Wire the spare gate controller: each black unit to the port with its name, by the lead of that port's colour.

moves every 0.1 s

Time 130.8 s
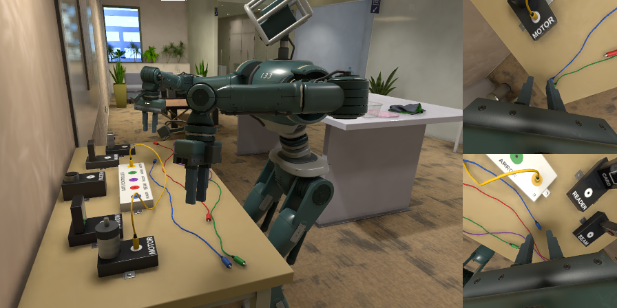C519 R422581553492600504403491524027e451541620 L484579400495597476551523583027e562524415

R505505514516495496500e496482489 L519508496491509484500
R504512511516495496500e496487486 L519510495491509484500
R503516508516495495500e495490481 L518511495491509485500
R501518505516496495500e496491477 L516513495492508485500e498499500
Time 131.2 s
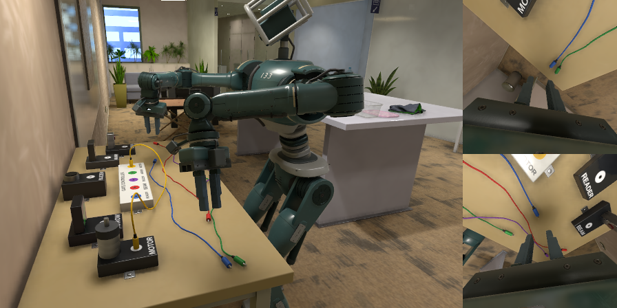C519 R425584559497595530401493514027e449534614 L494583398515591461568519571027e559523415

R500519503516496496500e496493473 L515515496492508484500
R500519501515495496500e497495472 L513517496491509484500
R500518500514495496500e498496471 L510518497491509484500
R500519500512496496500e499498473 L508521498492508486500
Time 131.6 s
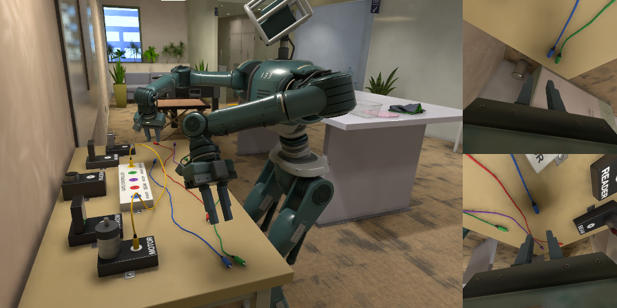C519 R425592560500586550400497506027e448532602 L499590396529580448580509559027e554523415

R500520500511497497500e500499475 L505523498494507488500e482509502
R500520501508498498500e501499479 L503525499495505491500e485513501
R500519500504499499500e501499485 L502525499497503494500e488514501
R499515500e501499491 L501520500e491508501
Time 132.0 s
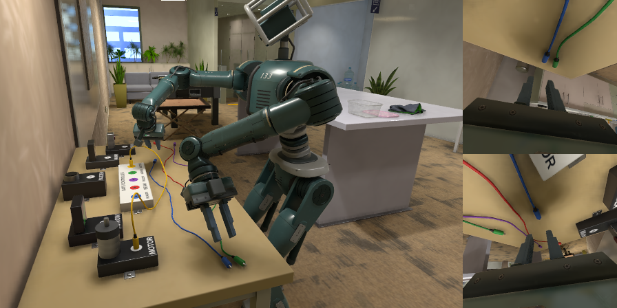C519 R425601560501580560400500503027e448532593 L501600396536571440585501553027e547528416

R500510500e500499495 L500513501500501499500e495504501
R500505500500500500500 L500506500
L500502500
L500501500500500501500
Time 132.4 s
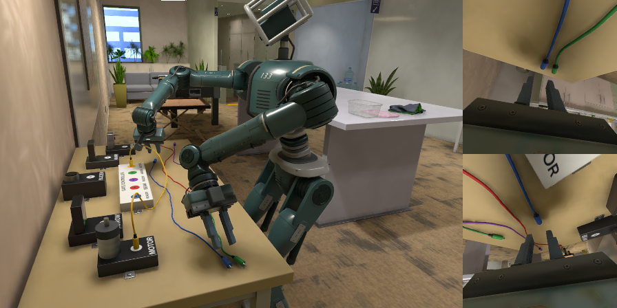C519 R425603560501580561400500503027e449531591 L501604396536571439586501552027e546529416

hold
hold
hold
R500506501500499500493 L501505500500500500495
R500513501500497500500 L501512500500499499500
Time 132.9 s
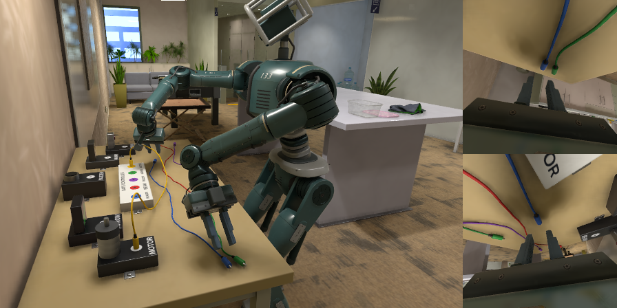C519 R425604559501580560400500502027e449532591 L501604396536571439586501552027e546530416

R500518501500496500500 L501517500
R500519500500496500500 L500518500500499499500e496514500
R500517500500497500500 L500517500
R500514500 L501514500
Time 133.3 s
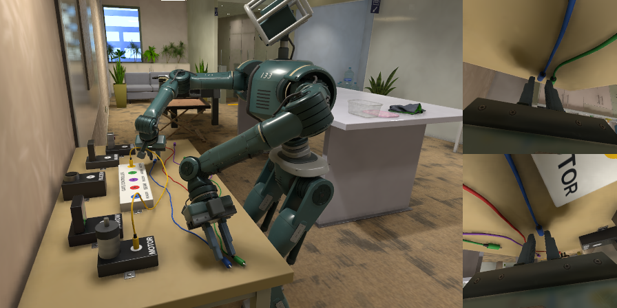C519 R425612560498579561400500497020e449536590 L501612396538570440585500553022e543534417

R500510500 L499509500
R500507500 L500507500
L502506500501499500500
hold
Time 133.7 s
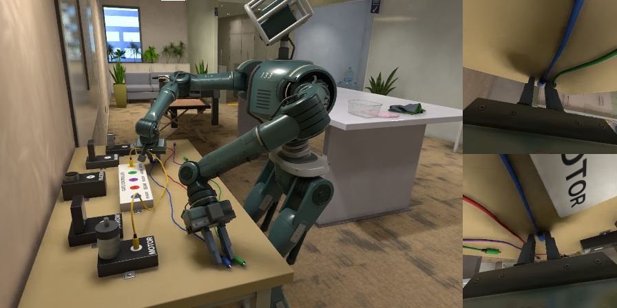C519 R425614560498579561400500497020e449537590 L501614396538570440585500553021e542535417

R500503500
hold
R500503500500500500480 L502503500501500500479
R500502500 L502502500
R498500500 L500501499500500500500
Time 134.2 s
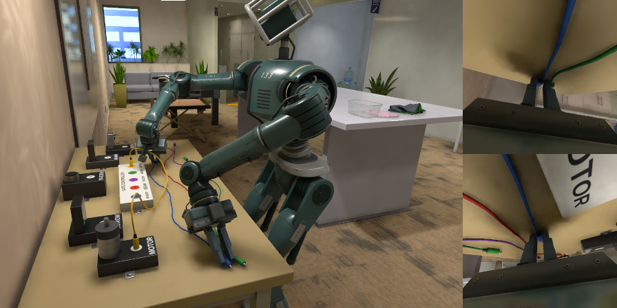C519 R425614560498579561400500496012e449537589 L502614396538571440585500553013e543535417

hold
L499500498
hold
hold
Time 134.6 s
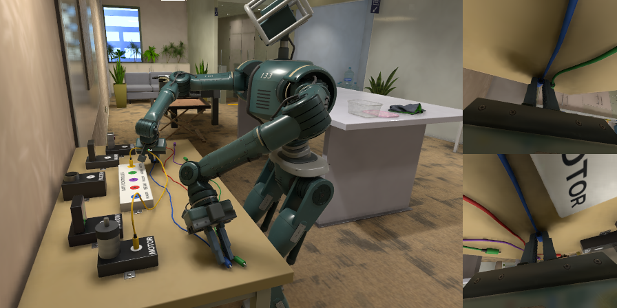C519 R425614560498579561400500497012e449537590 L501614396538571440585500553012e543535417

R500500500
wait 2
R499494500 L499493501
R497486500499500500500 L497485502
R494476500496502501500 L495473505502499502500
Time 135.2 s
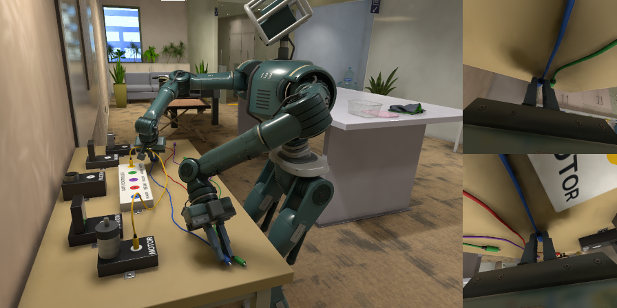C519 R424611560498580560400500496012e449535590 L501611396538571440585500553012e543534417

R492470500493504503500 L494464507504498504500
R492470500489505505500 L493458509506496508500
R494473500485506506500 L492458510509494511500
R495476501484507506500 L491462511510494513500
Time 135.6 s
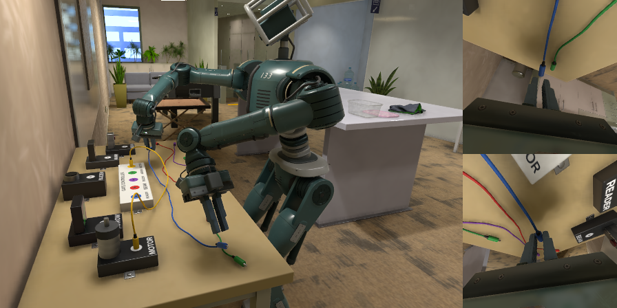C519 R421599560496588547400493504013e448527600 L498594400532580449581505558006e550529415

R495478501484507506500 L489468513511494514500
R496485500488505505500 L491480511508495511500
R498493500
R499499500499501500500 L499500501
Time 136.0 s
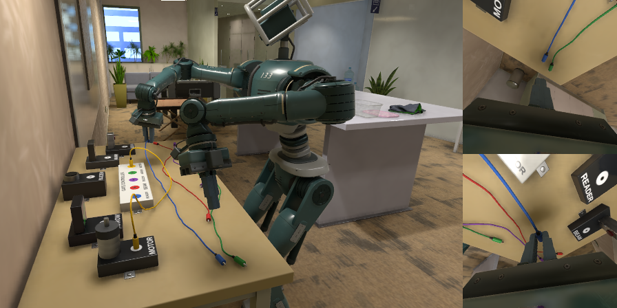C519 R419593560493594532401488512012e450524611 L494585404522589459576510564000e555527415

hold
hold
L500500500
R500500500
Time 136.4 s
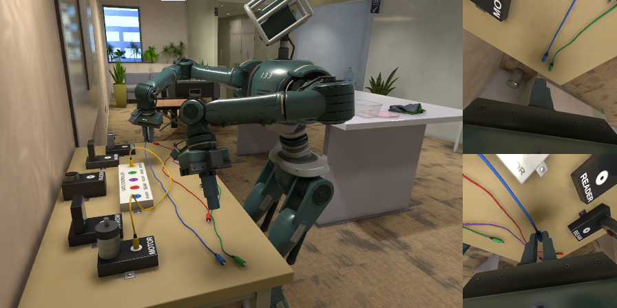C519 R419593560493594532402489513012e449524610 L494585404522589459576510564000e555527415

L501501498500500500527
L503504496499500499500
L505508493498501497500
L506513492496503494500
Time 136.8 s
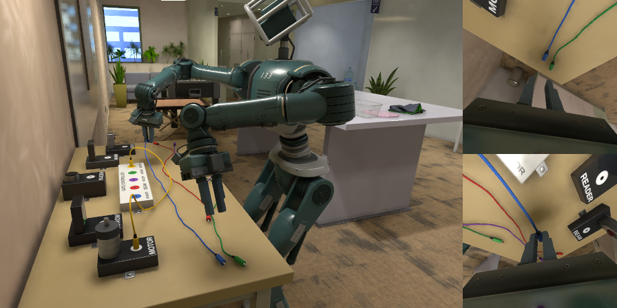C519 R419593560493594532402489513012e449524610 L496588402525587457577509563026e555527415

L506517492494504492500
L505521493492504490500
L504522494492503490500
L504520496492503490500
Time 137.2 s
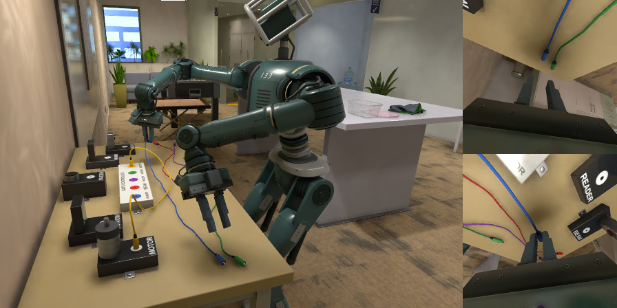C519 R419593560493594532402489513012e449524610 L498596399534578447581504558027e550530415

L503517497494503492500
L502515498495503494500
L501512499497502496500
L500509500
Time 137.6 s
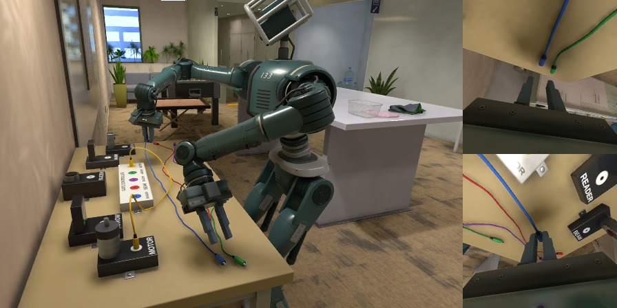C519 R419593560493594532401489513012e449524610 L499602398539571441584500555027e544532416

L500506500499500499500
L500503500
L500501500500500500500
hold
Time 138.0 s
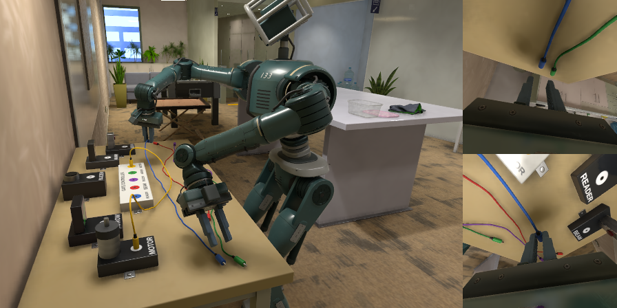C519 R419593560493594532401489513012e449524610 L499603398539570441583500555027e543533417

hold
hold
L499505500
L498512500
L498517500500499500500
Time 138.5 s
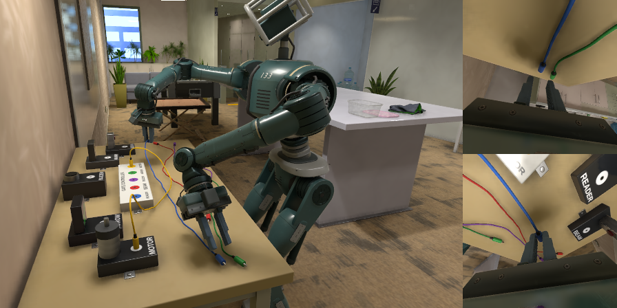C519 R419593560493594532402489513012e449524610 L498607398539571441583500555027e542534417

L499518500
L499517500
L499514500
L500510500
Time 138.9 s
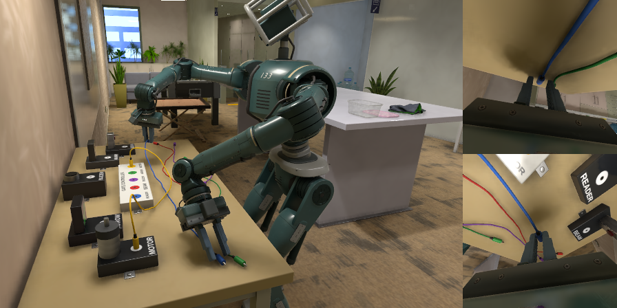C519 R419593560493594532402489513012e449524610 L498613398540571441583500556027e540536418

L500506500
L500503500
hold
hold
L500501500501500500473
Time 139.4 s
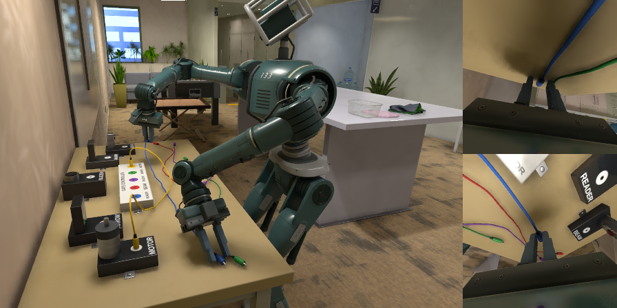C519 R419593560493594532402489513012e449524610 L498614398540570441583500556027e539537418

hold
hold
hold
hold
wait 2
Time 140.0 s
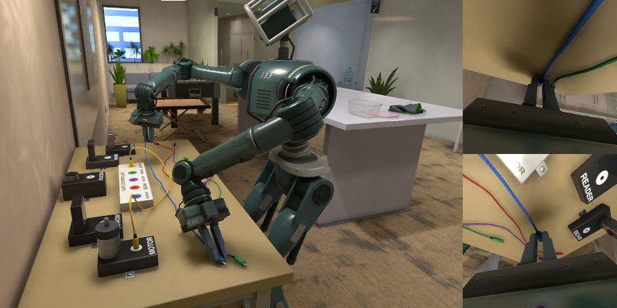C519 R419593560493594532402489513012e449524610 L498614398540571442583500556012e539537418

R499496500 L499494501500500501500
R497490500 L498485502
R495483501498501501500e500497500 L496473505501499502500e506486498
R494479502495502502500e503491510 L495464507503498504500
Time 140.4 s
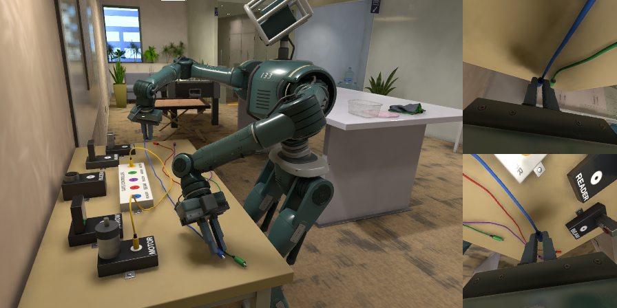C519 R418589560493595532402488514012e450523611 L497608399539572442583501556012e541534417

R492479504491504503500 L494458508507496508500
R492481504489505505500 L493457508509494512500
R492487506488505505500 L493462509510494514500
R491490507487506505500 L491467511511494514500
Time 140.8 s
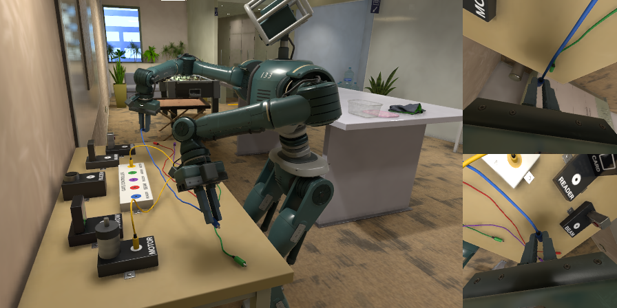C519 R415581562489598518404485522012e452520620 L494591403530583453578507562012e549528415

R490493509486506505500 L489473514511494514500
R489496510487506506500 L486477518511494514500
R489499510487506506500 L483483522511494514500
R489502510487506505500 L480488525511494514500
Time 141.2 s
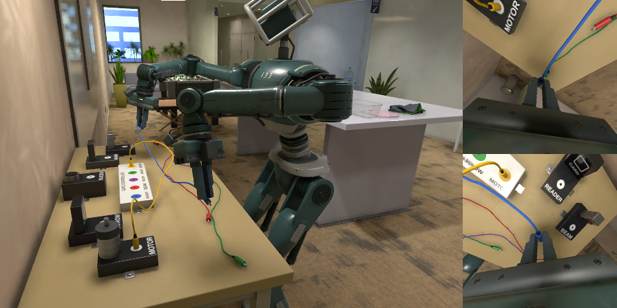C519 R410579566482598500407483533012e456522632 L488581410514594470570512570012e554526415

R489503511487506505500 L480493526511493514500
R489503510486505506500 L480495526511493515500
R489505508486505506500 L480498526511494515500
R488506507487506505500 L479499527511495514500
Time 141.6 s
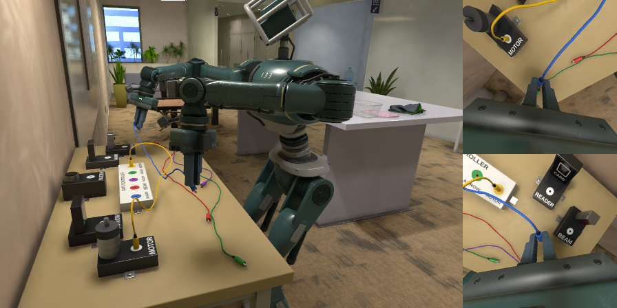C519 R405581570473595482412483544012e461526643 L479578421495599485560515579012e555526415

R487507504487506505500 L479501527511494514500
R487508502487506505500 L479503527511494515500
R489510499487506506500 L480505526511494515500
R489510496487506506500 L480507526511494515500
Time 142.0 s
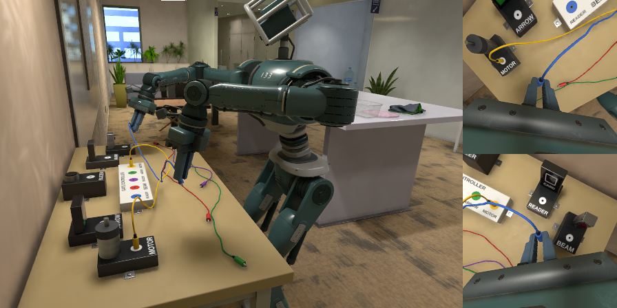C519 R400584572464588468418486555012e465531648 L470580433475597499549514586012e556528414

R490510494486505505500 L480507526511494515500e505505499
R490509493486506505500 L480508525512494515500e503504500
R491509493487506506500e503507505 L481510525512495514500
R491509492487506506500e503507503 L481511525511495514500e500503500
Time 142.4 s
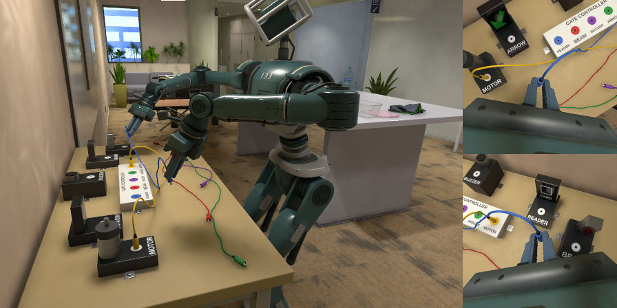C519 R396588569455578456423491563012e467535651 L463583442457590509540510591012e558531414

R491508492487505505500 L480512526510494515500e498509499
R492510492489505504500 L479513527510494515500
R491510492490504504500 L478516526510495512500
R491510491492503503500 L478517524508496510500
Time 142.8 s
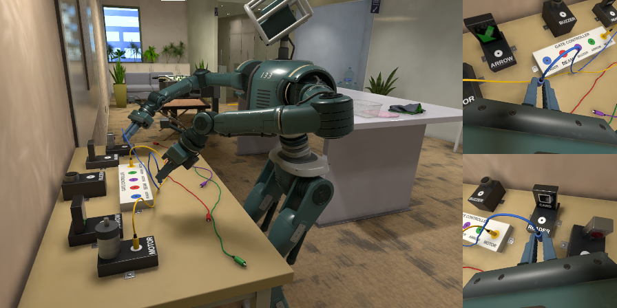C519 R392592565446565447429498570012e467538651 L452589454436575518529503596012e555535414

R490510491495502502500 L480517520505498506500
R491509491497502501500 L483515515502499503500
R493507493 L487511510
R495505496 L491508506
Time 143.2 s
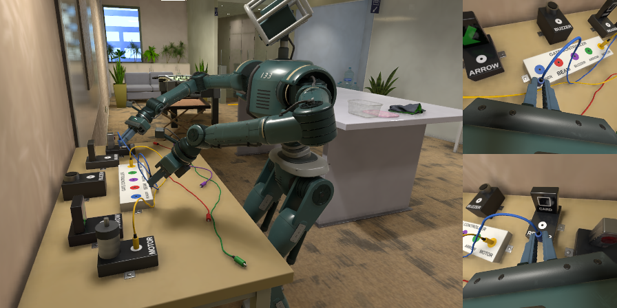C519 R388596562443561445431500572012e465541648 L445596461432570519527500596012e546539416

R498502498
hold
R500500500
hold
hold
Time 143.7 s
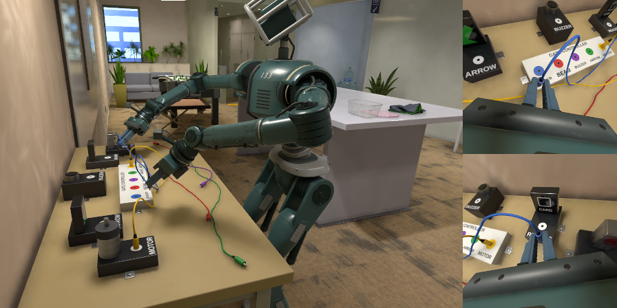C519 R387597561443561445431500572012e464542647 L444597461432570519527500596012e545540416

R496500497500500501500 L495500501
R491501493 L489501502
R486502490 L483502503
R484504488 L481504504e481500506
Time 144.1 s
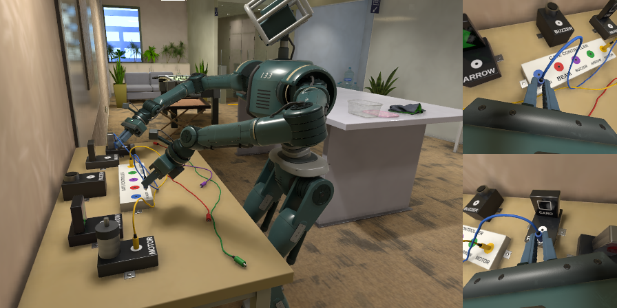C519 R385597559443561445431500572012e462542644 L441597462432571519527500596012e541540417

R485506488 L483506504e482499506
R487508490 L486508503e485503506
R491508493 L490509503
R494508496 L494509502
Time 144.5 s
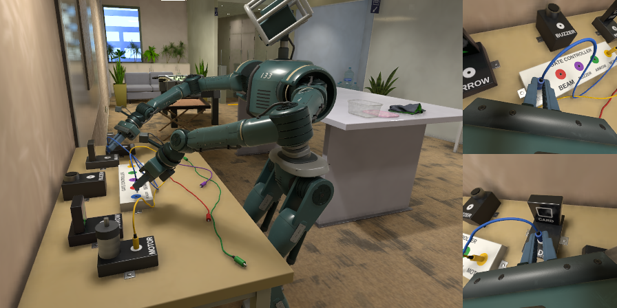C519 R379600554443561445431500572012e458544637 L433600463432571519527500596012e535541420

R496508497 L496507501
R498506497 L498507501
R498506498 L498507501
R498506499 L498506500
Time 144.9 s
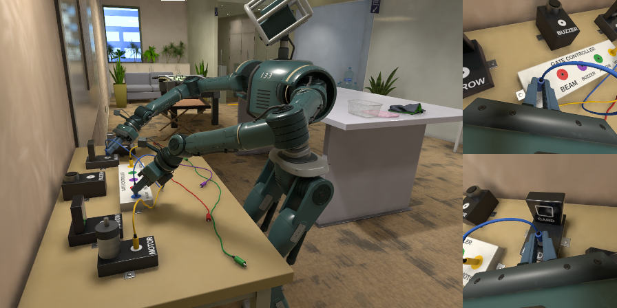C519 R377603553443561445431500572012e457545635 L432603464432570519527500596012e533543420

R499508501 L499507499
R499511503501500499500 L500510497500500499500
R500513503502500498500 L502513498500500497500
R502516503503500497500 L503515499
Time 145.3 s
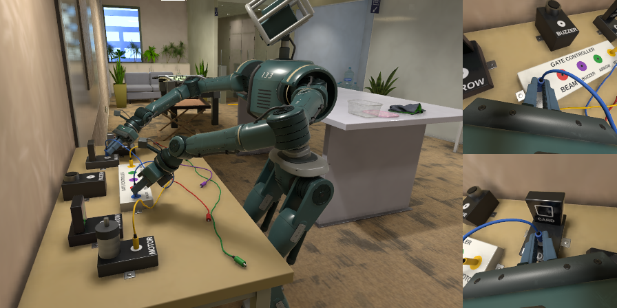C519 R377604553442559444430500572012e457546635 L432603464431569520528500596012e533543420

R502519502 L503518500499499496500
R502522500504501496500 L501521501499499495500
R500527500 L499524499499499494500
R499531502505500494500 L499528498500499493500
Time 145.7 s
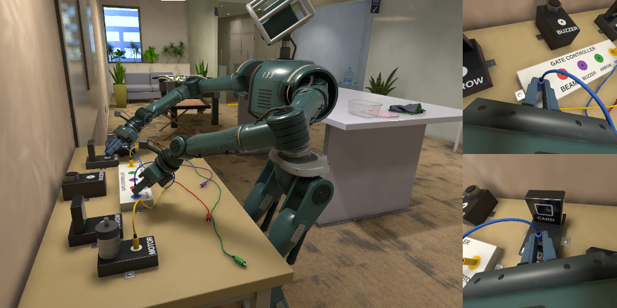C519 R378604553442560445431499572012e457547634 L432604464431570519527501596012e533544421

R499536503505500493500 L500533497
R500541504e496506490 L501536497499500492500
R501541504506501494500 L501536497
hold
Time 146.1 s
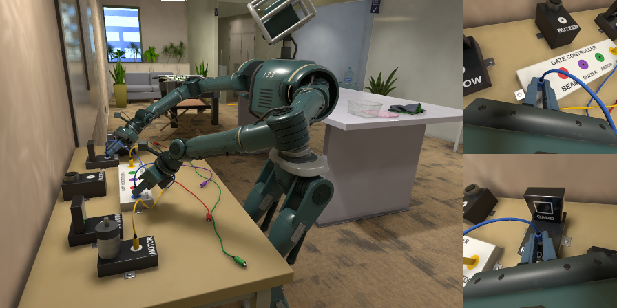C519 R378605553442559444431500572012e457547633 L432605464431570520527499596012e532544421

R500538504
hold
hold
R500524503505500495500 L500521498498499494500
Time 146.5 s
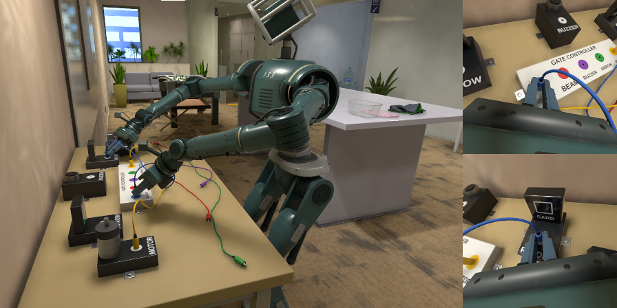C519 R378605553442559444431500572012e457547633 L432605464431570520527499596012e532544421

R500512501503500497500 L500510499499499497500
R500505500502500498500 L499504500499500499500e501498499
R499500500501500499500 L499499500e498494500
R499499500 L499498500499500500500
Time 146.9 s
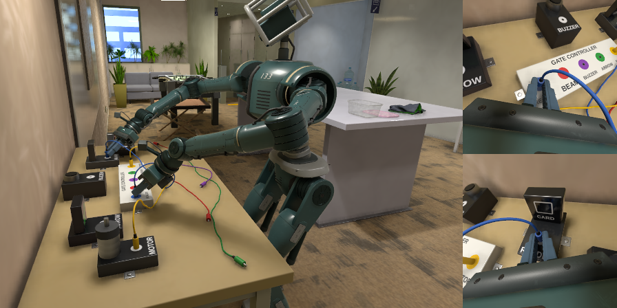C519 R377605553442560444430500572012e457547635 L432605464432571520527500596012e533544421

hold
hold
hold
R500500500500500500515 L499499500500500501515
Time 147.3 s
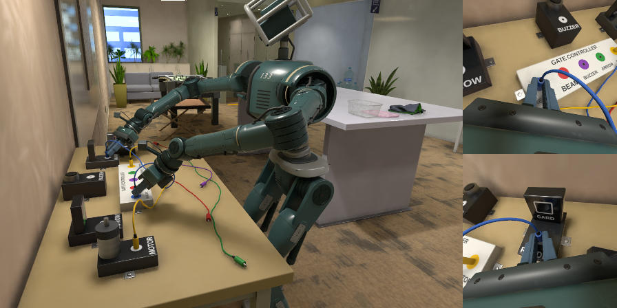C519 R377605553443560444430500572012e457546635 L432605464432570519527500596012e533543421

L499500500
L501501500
R501500501 L502501499
R505496504 L505497498
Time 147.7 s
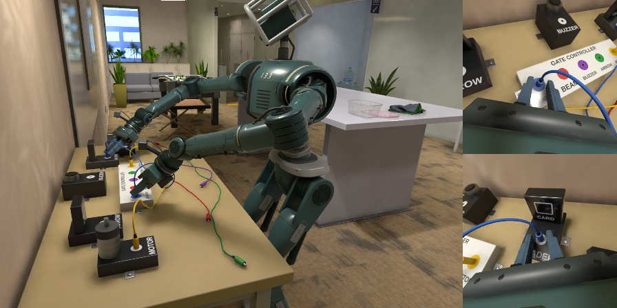C519 R378605553443560444430500572027e457546635 L432605464431570519527500596027e533543420

R509490509 L508491497
R517483516502499500500 L515484496499500499500
R522478521505497500500e514481525 L520479494498502498500
R524477522510494500500 L523477493494505495500
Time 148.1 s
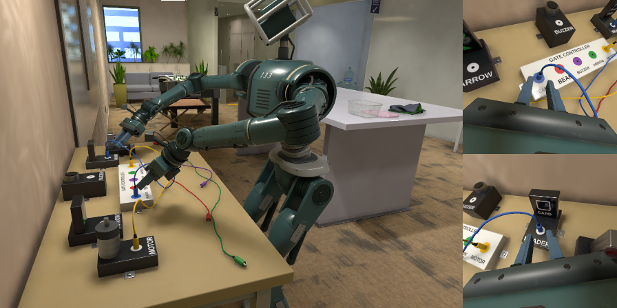C519 R385597561444563446428496570027e462542643 L439597462433572519529502596027e539540418

R521479519515490500500 L522478493490507493500
R518484516517489500500 L519483495488508491500
R514486514517489501500 L515486495488508490500
R513488513517489501500 L513487496488509490500
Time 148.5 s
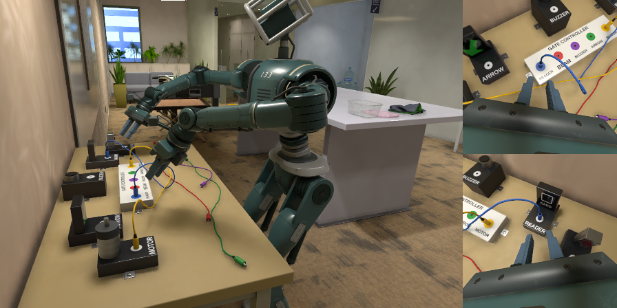C519 R392589567451574454419480555027e466534649 L447589460445583513541513590027e542532417

R513488512517489500500 L513487496488509491500
R513488512517489500500 L513488496488508491500
R513487513517489501500 L513488496488508491500
R513488514516489501500 L513489496488509491500
